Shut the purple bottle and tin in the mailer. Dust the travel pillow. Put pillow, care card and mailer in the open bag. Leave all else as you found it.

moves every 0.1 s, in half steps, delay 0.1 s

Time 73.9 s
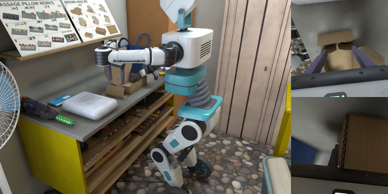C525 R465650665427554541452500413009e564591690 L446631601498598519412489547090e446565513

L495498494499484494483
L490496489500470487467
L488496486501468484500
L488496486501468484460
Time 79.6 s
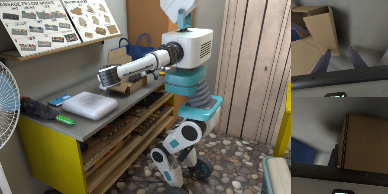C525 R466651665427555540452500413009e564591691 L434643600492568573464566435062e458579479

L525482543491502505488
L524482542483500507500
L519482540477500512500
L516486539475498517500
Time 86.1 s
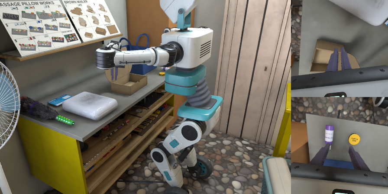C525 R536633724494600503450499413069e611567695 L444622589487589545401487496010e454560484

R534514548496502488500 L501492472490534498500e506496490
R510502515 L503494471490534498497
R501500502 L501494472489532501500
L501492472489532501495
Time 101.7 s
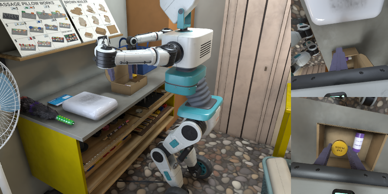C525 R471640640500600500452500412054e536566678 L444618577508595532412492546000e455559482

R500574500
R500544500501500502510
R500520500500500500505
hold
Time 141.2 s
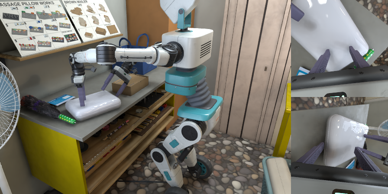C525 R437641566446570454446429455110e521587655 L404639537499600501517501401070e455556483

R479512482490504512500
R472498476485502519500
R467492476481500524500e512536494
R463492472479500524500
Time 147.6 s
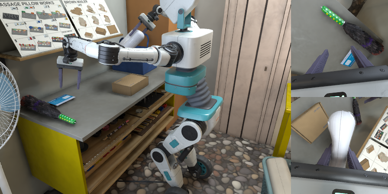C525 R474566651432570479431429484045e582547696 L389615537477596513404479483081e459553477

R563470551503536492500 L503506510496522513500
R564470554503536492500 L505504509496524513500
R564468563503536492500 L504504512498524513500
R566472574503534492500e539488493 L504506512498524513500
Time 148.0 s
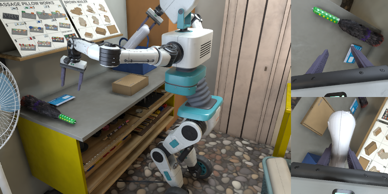C525 R488559663434575499425434503045e591543695 L389616539470594515405469501081e461555474

R564474584503532492500e542494494 L504506512495524512500
R562478589502530495500e538504496 L505504509495522512500
R553484594501526497500e533514499 L503504510496522513500
R546488598499522498500e533518499 L504504512498524513500
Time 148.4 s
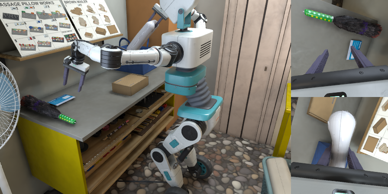C525 R502554682439578514425438521045e600543694 L390617541464591518410461519081e463556472

R542492602500518500500e530518498 L504506512497524511500
R537492602500516500500e529518499 L504504512496524513500
R537494602500516500500 L504504512496524513500
R537494602501516502500 L505504509497522511500
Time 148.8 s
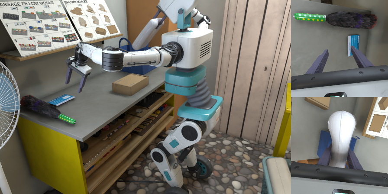C525 R512552704443579521427439531045e607547693 L391618544458588522420453536081e464558469

R536494603501514502500 L503502505499512507500
R534494595501514502500 L501500502499504503500
R521498557
R507498517
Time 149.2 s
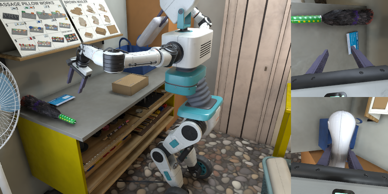C525 R520552725444579526431439539045e610550693 L392618545456587525425450543081e466559468

hold
R499498498 L500500500
hold
hold
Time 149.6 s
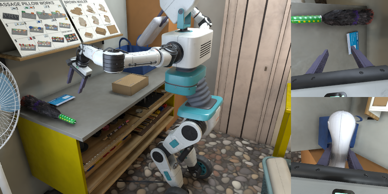C525 R520552726445579527432438539045e610550693 L392618545457587525425450543081e465559468

R487532509497500495500 L489514513505500509493
R475564517495500491500 L478528523511500517487
R471578522495500491500 L475534529512500519500
R470574520496500493500e488504504 L476530528511500521480
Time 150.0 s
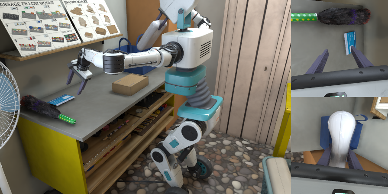C525 R516561728449582525429443540045e609551694 L388622548450582529429442541081e465560468

R468572521 L476530528511500521500
R463568524501500502500 L476532528512500519491
R461568525503500505500 L476530528512500519500e489506513
R458566524505500509500 L476528528511500521493
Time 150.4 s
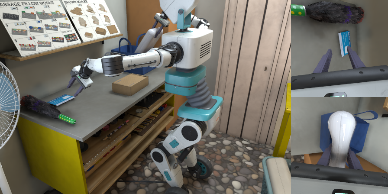C525 R509577733450583524427445541045e606553695 L383629555438570535439429535055e464563469

R454562524505500509500 L478528527511500521500
R450558526505502509500 L478530527511500521494
R443550529506500511500 L475528526511500521500
R439544534507500510500 L475528526512500519494
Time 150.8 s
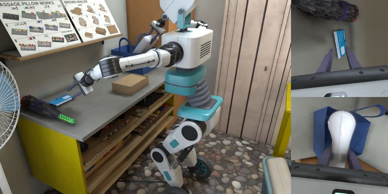C525 R498591739446580527431440540045e604557696 L378636561428557541451418529042e461567473

R435540536507500510500 L478528527512500519500
R433536535506500511500 L479526524510500520500
R435532536506500511500e446502505 L488514515507500514500
R439530534505500509500
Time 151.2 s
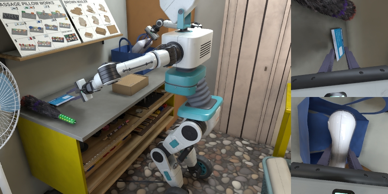C525 R484600747441575530435434537045e594559698 L374642566422543545462410522036e458576478

R444526531505502509500 L500498500
R451528528505502509500
R470532516505500506500
R488538506504500503540
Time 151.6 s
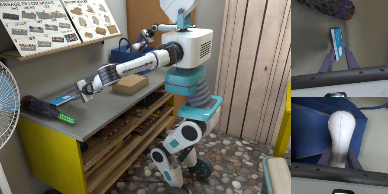C525 R473608754437571532439429535045e583561698 L373642567421542545464409521036e458577479

R492542502499502494540
R491546500497504486540
R499546494491502478540
R513550491486502473540
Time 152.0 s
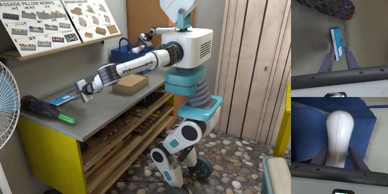C525 R471617754443575532434434537078e577564698 L373642567421542545464409521036e458577479

R519546488485502472540
R522542486484500470522
R527534483484500470500
R533524481485500472491
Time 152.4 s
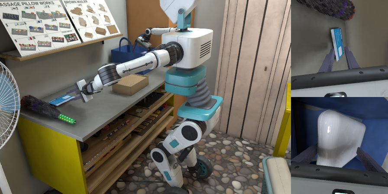C525 R475627751461589522422455544128e565565695 L373642567421542545464409521036e458577479

R534494482489500479500
R531460482494500489476e513468504
R528430485500500500500e548458514
R527414486505500509466e568460519
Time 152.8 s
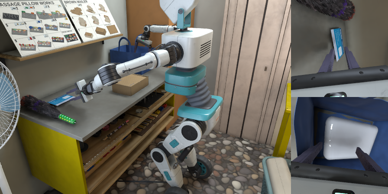C525 R482623747472595516417468547111e561561694 L373642567421542545464409521036e458577479

R526408484507498514500
R527410482508496516480
R528420476508492520500
R530430471510486524482
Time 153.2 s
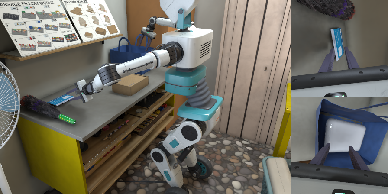C525 R488603743462590521421456542068e578554697 L374642567421542545464409521036e458577479

R533438467511484526500
R530446466510484524500
R518468479506490515500
R505490493
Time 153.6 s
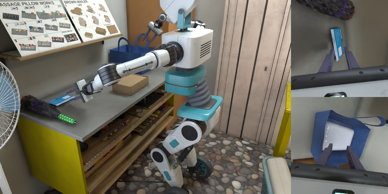C525 R494590737444579523426439530050e599556697 L374642567421542545464409521036e458577479

hold
hold
hold
hold
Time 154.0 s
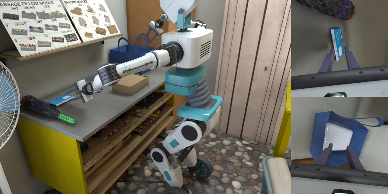C525 R494590736443579523427439529050e601557697 L373642567421542545464409521036e458577479

hold
R500502500
hold
hold
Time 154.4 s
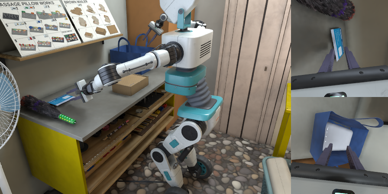C525 R494590736443579523427439529050e601557697 L374642567421542545464409521036e458577479

hold
R473492465503492514500 L479524511
R443482430507484526500e519504497 L462546522
R433480415508482528500 L467542519
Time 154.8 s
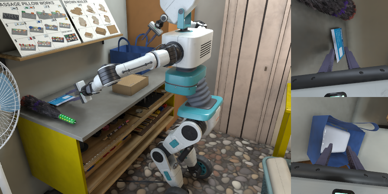C525 R490589731437574522430433525050e602557697 L370645569421542545464409521036e457578481

R435480414506482529496 L479524511
R437484413505482531500 L482508509
R437488413505482531500 L480508510
R440498410504480529500 L477508512
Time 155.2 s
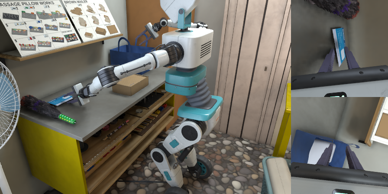C525 R476585712419557516444418513046e604559696 L366649571421542545464409521036e454582487

R444504410503478528500 L478508509500498500464
R449514410500478527500e486510503 L484508508
R452524408499478528500
R458532407498478526497 L496502502500500500500
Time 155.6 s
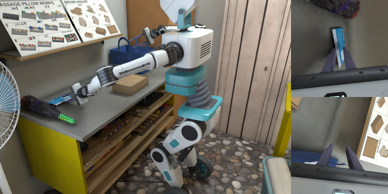C525 R464587692408538503462408503046e601562697 L363650573421542545463409521015e453583490

R465536407497476524500 L502492499
R470542407499474523500 L505472497
R472548411499476523500 L509446495e500458482
R473548413497476524500 L515432499500502500500
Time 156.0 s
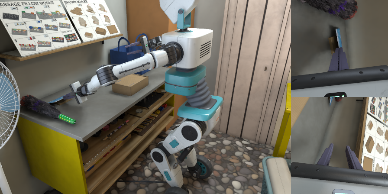C525 R456595672403521485479402499043e595572698 L363645573421542545464409520001e453581489

R475550414496476522500 L520428508503504501500
R475550414498478522500 L537438528505510504500
R478546419497480520500 L554444548508518507500
R488530450498488513500 L570454565512522510500
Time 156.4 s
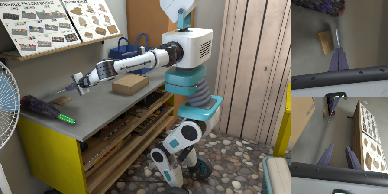C525 R450606652406504467496400499043e587594693 L370631577423539550467408520001e454573484

R496510484500496504500 L577464575513524511500
L581468577513526511500e502512499
L581468577513526511500
L581470577513526511500
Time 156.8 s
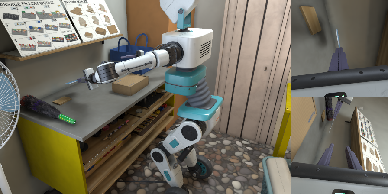C525 R449608648407500464500400500043e584600691 L387623593431528567478404517001e456575482

L583472577513526511500
L584470578513526511500
L583470577513526511500e493522522
L583470574513526511500e491520527
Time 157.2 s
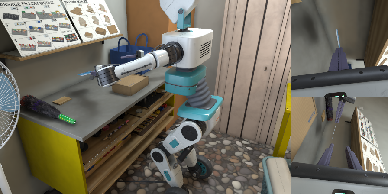C525 R449608648407500464500400500043e584600691 L405616609443515581489401511001e455580484

L584468576514526511500e492526529
L584468576514526511500e492530533
L578474568512524510500e493528535
L548484540506516508500e496514522
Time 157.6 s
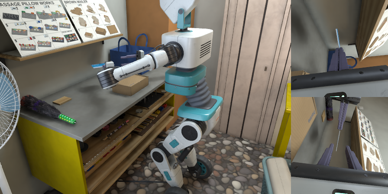C525 R449608648407500464500400500043e584600691 L424609626459502591498400502001e453586491

L516492514
L501500502500502500500
hold
hold
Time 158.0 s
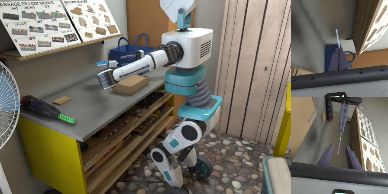C525 R449608648407500464500400500043e584600691 L428608629464500593500400500001e453587494

R472500490
R446500478 L499500498
R434500473
R441500477500500500500
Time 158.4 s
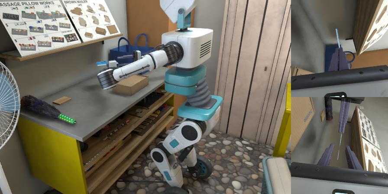C525 R441608645407500464500400500043e578601690 L428608629464500593500400500001e453587494

R466500486
R489500497
R500500500
R500500500500500500460
R500500500500500500460
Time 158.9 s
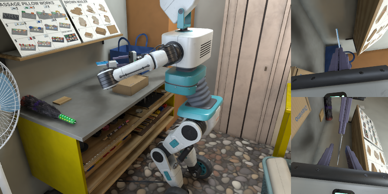C525 R435608643407500464500400500043e570602687 L428608629464500593500400500001e453587494

R500500500500500500460
hold
R502500499500500500478
hold
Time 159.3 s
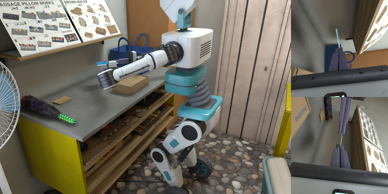C525 R435608643407500464500400500001e570602687 L428608629464500593500400500001e453587494

hold
R500500500
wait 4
L500500500500500500533
hold
hold
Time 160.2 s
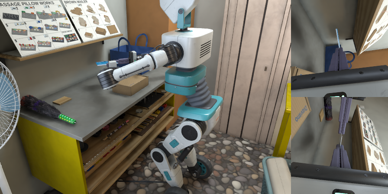C525 R435608643407500464500400500001e570602687 L428608629464500593500400500001e453587494

hold
hold
hold
L499500494
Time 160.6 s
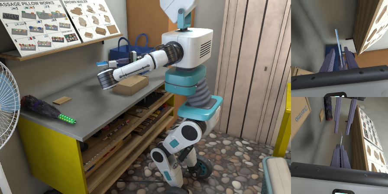C525 R435608643407500464500400500001e570602687 L428608629464500593500400500034e453587494

L502502461494498497500
L506504429485494492513
L503506444480490488500
R505498504501502497500 L494514476478486484524
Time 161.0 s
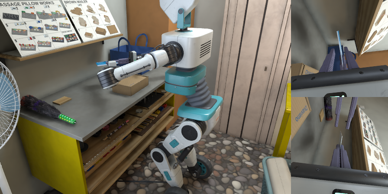C525 R435608643407500464500400500001e570602687 L428608621462506592497400506034e455583486

R528486528501508488500 L490520494475482482500
R554468551500516478500 L491522496473482483518
R565460561501518472500 L493520495473482483500
R565464561503518471500e561398540 L493520495475480482511
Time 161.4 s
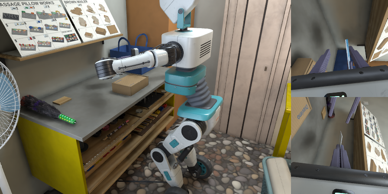C525 R441605649405508470491400500001e577596692 L427612617453527584484404522069e452572489

R566464562501518472500e560392529 L493520495475480482500e485450544
R569464563500520470500 L493520495475482482510e487452545
R569462563500520470500 L492518493476482483500e490454550
R568464562503518471500 L496518493475482482508
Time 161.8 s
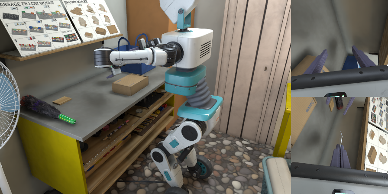C525 R456596663406529484470405502001e591574698 L425616616447549570467413536090e449562498

R570464561503518471500 L503516494476482479500
R570462561500518470500 L512516494477484478506
R570462561500518470500 L524514494477486478500
R571462562503518471500 L531514495476486476503
